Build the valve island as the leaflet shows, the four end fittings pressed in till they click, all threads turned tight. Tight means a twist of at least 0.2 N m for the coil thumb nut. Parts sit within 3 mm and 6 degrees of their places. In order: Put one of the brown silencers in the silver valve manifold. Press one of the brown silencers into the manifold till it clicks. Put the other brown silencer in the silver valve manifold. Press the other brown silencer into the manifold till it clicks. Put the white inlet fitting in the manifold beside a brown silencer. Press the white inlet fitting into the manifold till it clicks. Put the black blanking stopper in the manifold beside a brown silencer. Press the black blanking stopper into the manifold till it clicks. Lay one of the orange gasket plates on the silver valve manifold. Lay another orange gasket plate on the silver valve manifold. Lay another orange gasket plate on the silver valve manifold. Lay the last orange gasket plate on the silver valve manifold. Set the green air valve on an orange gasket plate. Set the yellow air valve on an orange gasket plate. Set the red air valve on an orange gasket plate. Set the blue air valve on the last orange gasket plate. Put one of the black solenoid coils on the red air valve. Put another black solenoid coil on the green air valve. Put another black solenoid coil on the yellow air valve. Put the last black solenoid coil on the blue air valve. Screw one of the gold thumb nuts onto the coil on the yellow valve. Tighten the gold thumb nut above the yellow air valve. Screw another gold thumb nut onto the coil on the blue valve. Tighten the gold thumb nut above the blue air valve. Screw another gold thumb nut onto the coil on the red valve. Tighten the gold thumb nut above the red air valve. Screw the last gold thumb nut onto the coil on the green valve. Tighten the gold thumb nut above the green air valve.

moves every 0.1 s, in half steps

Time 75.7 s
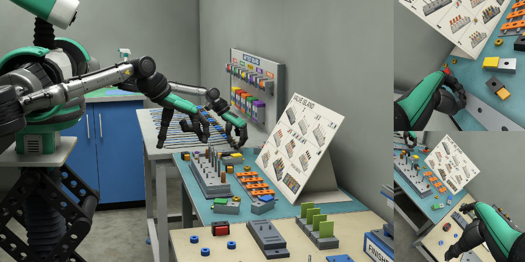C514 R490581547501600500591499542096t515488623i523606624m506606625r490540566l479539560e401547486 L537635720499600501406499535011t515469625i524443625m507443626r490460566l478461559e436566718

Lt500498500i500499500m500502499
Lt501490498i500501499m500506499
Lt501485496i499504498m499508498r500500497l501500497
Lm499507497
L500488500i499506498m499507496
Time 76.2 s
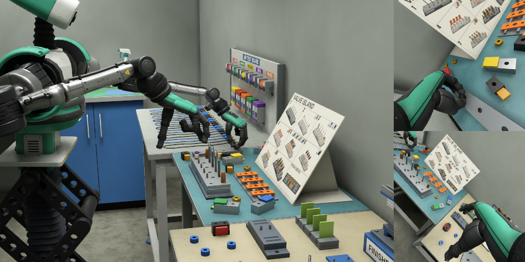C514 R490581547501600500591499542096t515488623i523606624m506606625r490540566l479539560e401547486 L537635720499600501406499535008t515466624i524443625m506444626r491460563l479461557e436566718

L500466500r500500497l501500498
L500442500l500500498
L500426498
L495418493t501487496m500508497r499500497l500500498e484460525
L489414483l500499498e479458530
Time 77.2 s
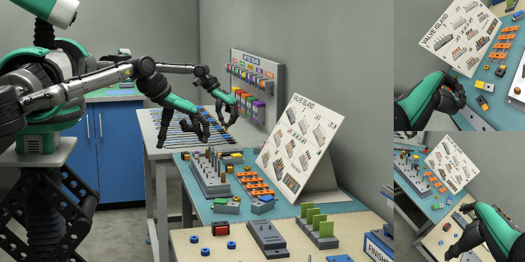C514 R490581547501600500591499542096t515488623i523606624m506606625r490540566l479539560e401548486 L527608704500600501407500536007t516466624i523444625m506444626r490459557l478459552e423554732

L435500392r500499499
L435502394498504502500e479492512
L435500394e486494507
L437498392e498496502
L440500389500504500500e509502496
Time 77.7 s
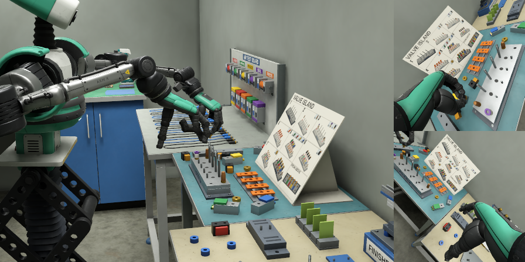C514 R490581547501600500591499542096t515488623i523606624m506606625r490540566l479539560e401547486 L509608674500600500408500538007t516466624i523444625m506444626r490458556l478458551e418553734

L451500385500506500500e525502487
L464500382500508502500e542508474
L481500379500510502500e557512463
L496500376500512500500e568514451
L510502375498514500500e577510437
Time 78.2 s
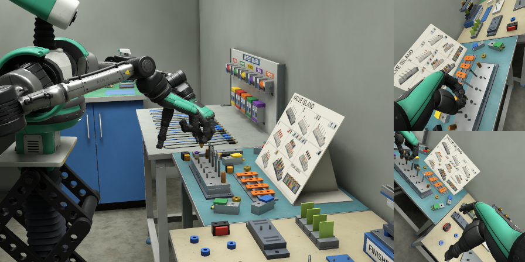C514 R490581547501600500591499542096t515488623i523606624m506606625r490540566l479539560e401548486 L502608645500600501411500546007t516466624i523444625m506444626r490458556l478458551e429555727

L520498377498516500500t500484495i499507498r499499500e577510427
L524502380500516500500e572512421
L525508383500514500500e565512416
L522524398500512500500
L517546420498510498500
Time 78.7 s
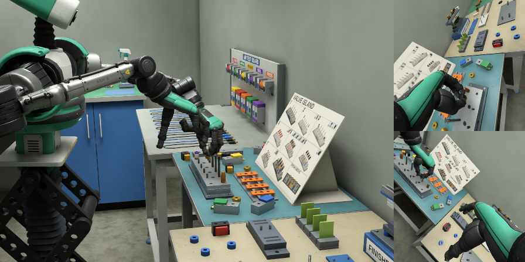C514 R490581547501600500591499542096t515488623i523606624m506606625r490540566l479539560e401547486 L508611616499600501417499556007t515466624i524444625m506444626r490457556l478458551e447558707

L511562449498508498500
L505560477
L503542497t500484494m499511494
L500520502
hold
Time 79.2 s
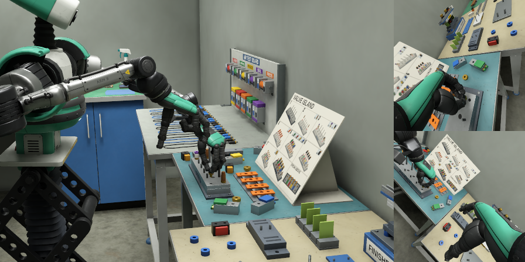C514 R490581547501600500591499542096t515488623i523606624m506606625r490540566l479539560e401547486 L509622611500600500419500559007t515466624i524444625m505445625r490457556l478458551e449564700

hold
hold
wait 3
L498508500500500498500
L496514499501500496500
L494520499501500496500
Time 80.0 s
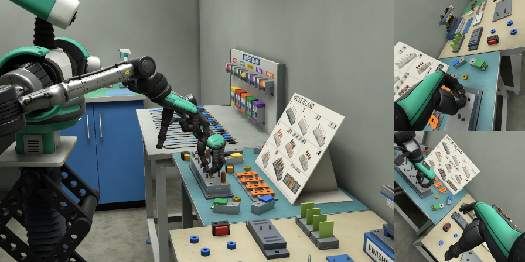C514 R490581547501600500591499542096t515488623i523606624m506606625r490540566l479539560e401547486 L508623611501600500419501559006t515466624i524444625m505445625r490457556l478458551e448565701

L496516501501500496500
L498514502
L500510500
L502508500t499484495
L504506501
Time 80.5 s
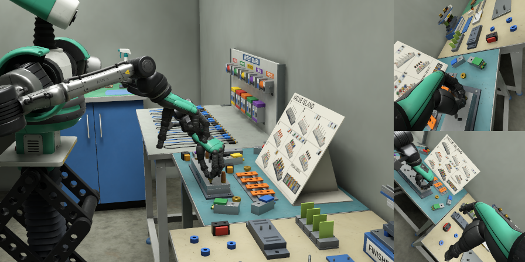C514 R490581547501600500591499542096t515488623i523606624m506606625r490540566l479539560e401547486 L508627611503600500419502559006t515466624i524444625m505445625r490457556l478458551e448566701

L504504501
L504504501
L500506500
L498510500
L498512500
